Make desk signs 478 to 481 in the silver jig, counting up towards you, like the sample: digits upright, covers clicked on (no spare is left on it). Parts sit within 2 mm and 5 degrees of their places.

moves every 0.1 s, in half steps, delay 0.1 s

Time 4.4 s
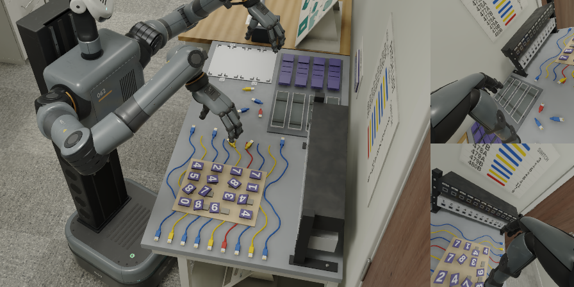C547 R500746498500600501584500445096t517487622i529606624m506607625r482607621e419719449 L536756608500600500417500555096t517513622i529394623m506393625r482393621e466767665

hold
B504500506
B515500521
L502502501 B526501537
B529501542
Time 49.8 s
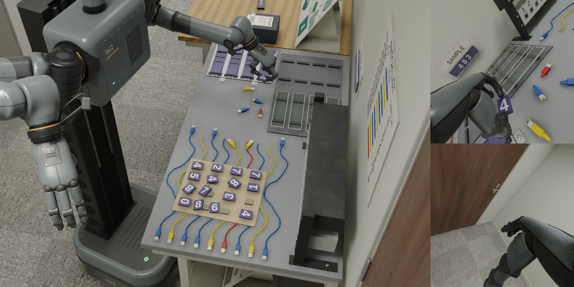C547 R424703402500600500531500405096t517487622i529606623m506607625r482607621e339676465 L543807631504600505407502537019t517478608i526430609m506455564r487458557e432752656

L521502620496470503500
L520506613495470502500
L517510601496474500500
L515514586497478501500
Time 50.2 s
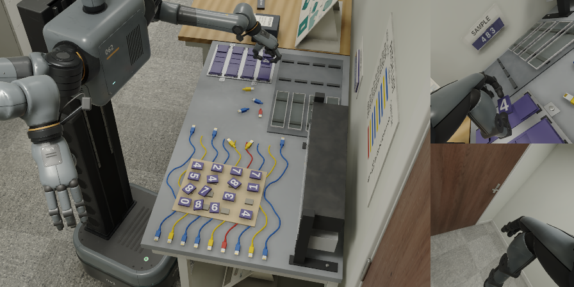C547 R424703402500600500531500405096t517487622i529606623m506607625r482607621e339676465 L548808657501600502401501515019t517478608i526430609m506455564r487458557e435751658

L512524570499482502500
L508532548500488500500
L503532526
L500526509
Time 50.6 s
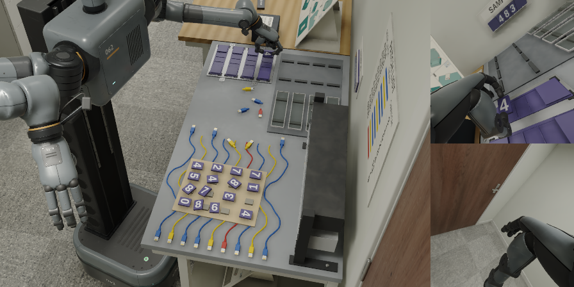C547 R424703402500600500531500405096t517487622i529606623m506607625r482607621e339676465 L550814670500600500400500503019t517478608i526430609m506455564r487458557e439752657

L500514500
hold
L500500500500498500500
L500500500
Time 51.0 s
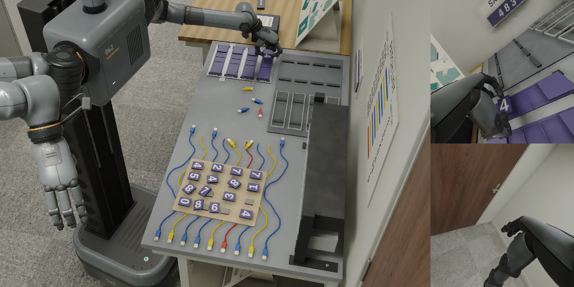C547 R424703402500600500531500405096t517487622i529606623m506607625r482607621e339676465 L550817671501600500400501503019t517478608i526430609m506455564r487458557e440753656

hold
L498502499
L500506500493500501500
L501510498488502503500
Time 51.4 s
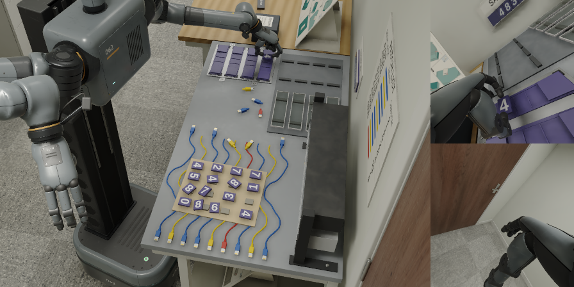C547 R424703402500600500531500405096t517487622i529606623m506607625r482607621e339676465 L550818671500600498400500502019t517478608i526430609m506455564r487458557e440753656

L503510499490502502500
L500512500
L499508502
L500504500
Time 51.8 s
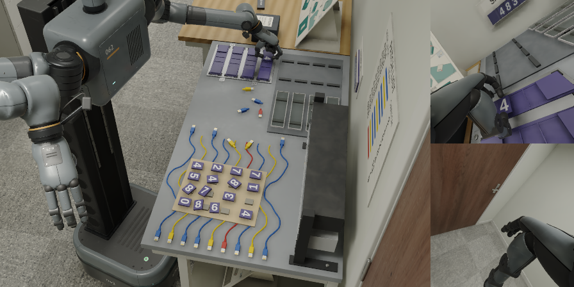C547 R424703402500600500531500405096t517487622i529606623m506607625r482607621e339676465 L550820670499600494400499503019t517478608i526430609m506455564r487458557e442752656

L502504501
L500506500
hold
hold
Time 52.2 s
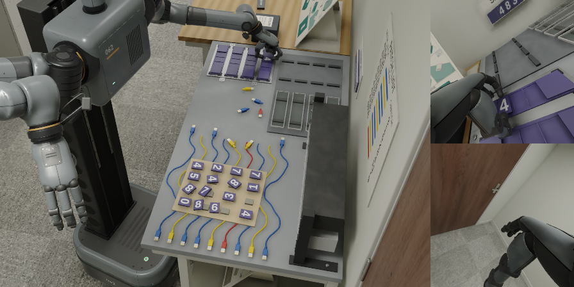C547 R424703402500600500531500405096t517487622i529606623m506607625r482607621e339676465 L550821670499600494400500503019t517478608i526430609m506455564r487458557e442753656

L500500500
Lt502493497i499506498r500499499
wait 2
L499502502
L500504500
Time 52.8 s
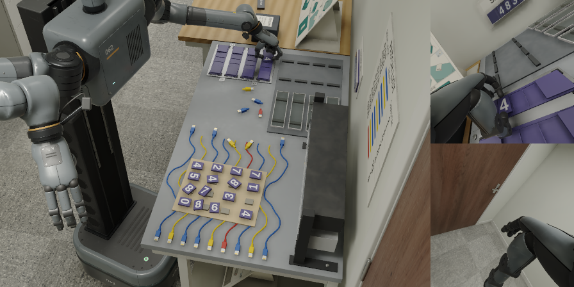C547 R424703402500600500531500405096t517487622i529606623m506607625r482607621e339676465 L550820670499600494400500503018t517478607i526430609m506455564r486457556e442753656

L500504500
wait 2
Lt501497499i500504499
L500502500t500499500i500501500
L500500500t500501500i500499500
L500498500t500502500i500498500
L499484497t500503500i500497500
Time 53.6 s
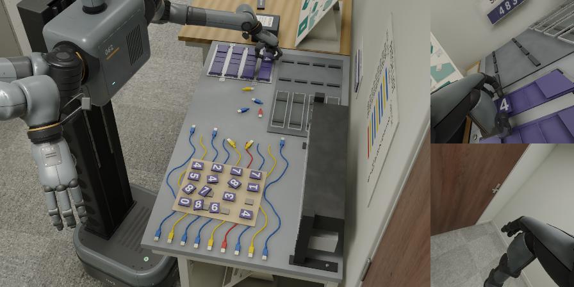C547 R424703402500600500531500405096t517487622i529606623m506607625r482607621e339676465 L550821670499600494400500503019t517478607i526429609m506455564r486457556e442753656

L497470488m500501503r500501502
L492462461m500501507r500501505
L484462431m500501507r500501505
L477468403m500500506r500501505
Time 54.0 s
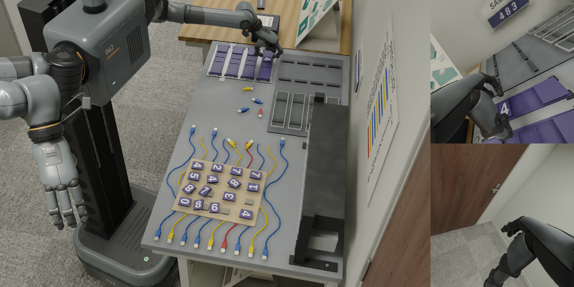C547 R424703402500600500531500405096t517487622i529606623m506607625r482607621e339676465 L549814664499600494400500503022t517481608i526427609m506456569r487458560e437752656

L472480385502502501500m500500504r500501505
L472490376m500500503r500501504
L470496371502502501500m500500502r500501503
L470500371
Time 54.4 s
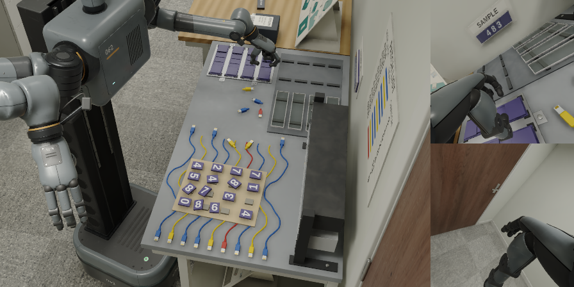C547 R424703402500600500531500405096t517487622i529606623m506607625r482607621e339676465 L543810643499600495400499504022t517481608i526427609m506456574r487459565e431756652

L471500374500502500500
L471500374500502500500
L469502373
L470502371500502500500
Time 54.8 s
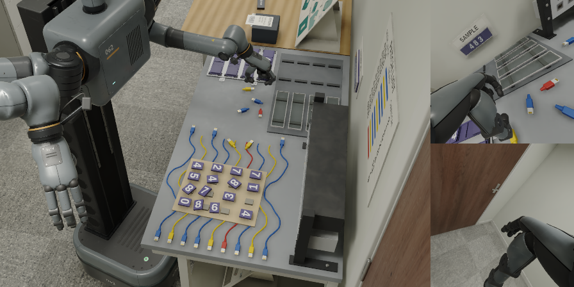C547 R424703402500600500531500405096t517487622i529606623m506607625r482607621e339676465 L536810611499600496400500505023t517481608i526427609m506456574r487460566e426766638

L470502375
L470500375503502499500
L470500375
L471500374500502500500e517522450
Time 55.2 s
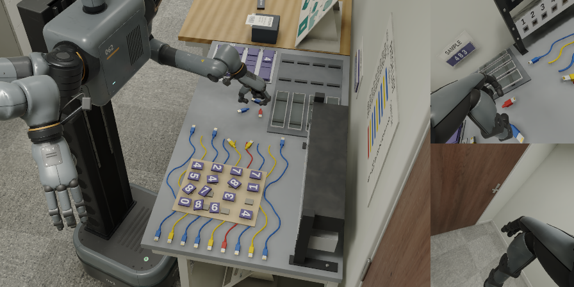C547 R424703402500600500531500405096t517487622i529606623m506607625r482607621e339676465 L529810583500600497400500506023t517481608i526427609m506456575r487460566e426772625

L469500373500504500500e531518466
L471500374e549516476
L472500376e556514469
L470500375500502500500e561514460
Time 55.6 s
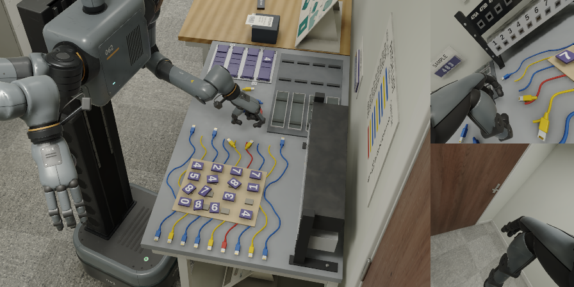C547 R424703402500600500531500405096t517487622i529606623m506607625r482607621e339676465 L522810555500600498400500507023t517481608i526427609m506456575r487460566e435776618

L469500377e565512455
L474500391500502500500e576506461
L477502403e571500461
L482510421e561496464
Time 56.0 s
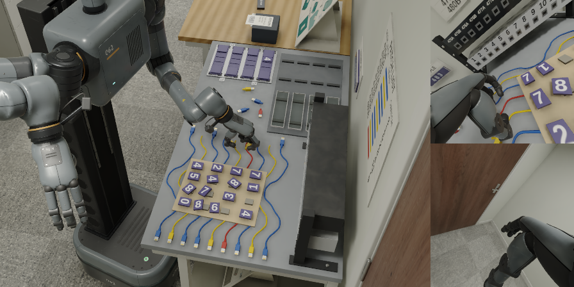C547 R424703402500600500531500405096t517487622i529606623m506607625r482607621e339676465 L517810532501600499400501508023t517481608i526427609m506456575r487460566e447778611

L486516440500500500500e542496467
L491520463e521498479
L494520480e515498492
L496514494e513498501
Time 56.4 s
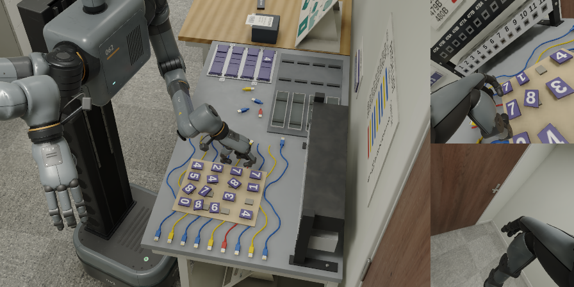C547 R424703402500600500531500405096t517487622i529606623m506607625r482607621e339676465 L513814517500600499400501508023t517481608i526427609m506456575r487460566e457777604

hold
L502500501
hold
L500502500
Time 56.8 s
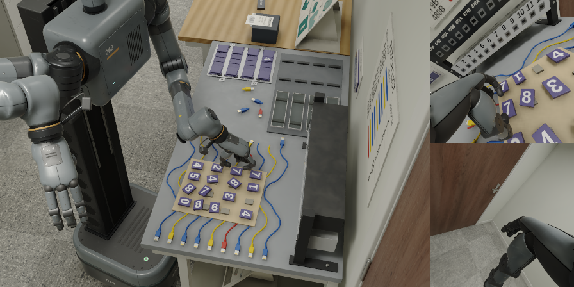C547 R424703402500600500531500405096t517487622i529606623m506607625r482607621e339676465 L513815517500600499400500508023t517481608i526427609m506456575r487460566e458777604

L499510502
L500522504501498503500
L501522503
L500518500500500500500
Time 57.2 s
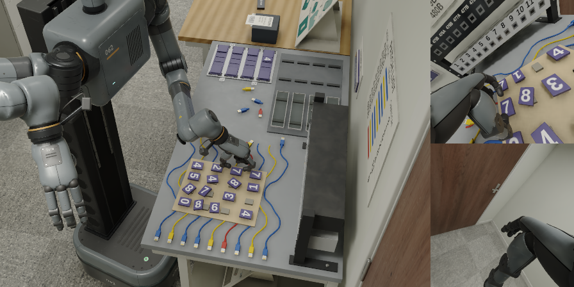C547 R424703402500600500531500405096t517487622i529606623m506607625r482607621e339676465 L513818517499600500400499507023t517481608i526427609m506456575r487460566e458777604

hold
hold
L500500500
hold
Lt500497500i500503500
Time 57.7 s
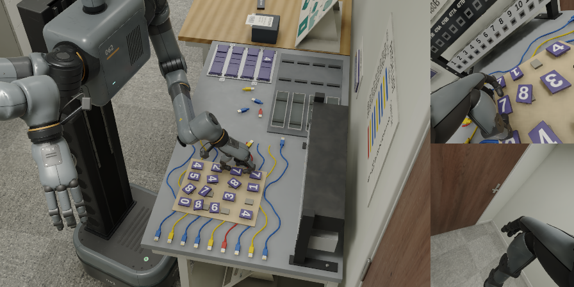C547 R424703402500600500531500405096t517487622i529606623m506607625r482607621e339676465 L513820517499600499400500507023t517481608i526427609m506456575r487460566e457777604

Lt500495500i499505500
L500502500i499505500
Lt500501500i500501499
L499502502t501499499i500503498m500500499r500500499
